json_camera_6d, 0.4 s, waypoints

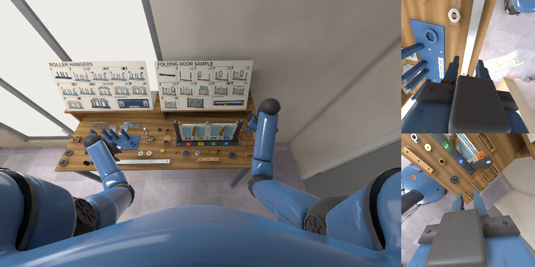R 266 -28 797, -7 35 93, 57 -75 33, 26. L -505 137 880, 1 45 89, 2 89 -45, 42. Base. Head 0 58. Camera 957, 0 -53 -85
{"right": {"position": [0.266, -0.028, 0.797], "rotation": [-0.819, -0.554, 0.148, 0.569, -0.753, 0.329], "gripper": 0.026}, "left": {"position": [-0.505, 0.137, 0.880], "rotation": [1.000, -0.021, 0.001, 0.019, 0.893, -0.449], "gripper": 0.042}, "base": [0.000, 0.000, 0.000], "head": [-0.001, 1.012]}

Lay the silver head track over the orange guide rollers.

{"right": {"position": [0.302, 0.032, 0.745], "rotation": [-0.493, -0.851, 0.180, 0.869, -0.472, 0.148], "gripper": 0.026}, "left": {"position": [-0.559, 0.157, 0.921], "rotation": [1.000, -0.015, 0.012, 0.019, 0.847, -0.532], "gripper": 0.042}, "base": [0.000, 0.000, 0.000], "head": [-0.001, 1.012]}
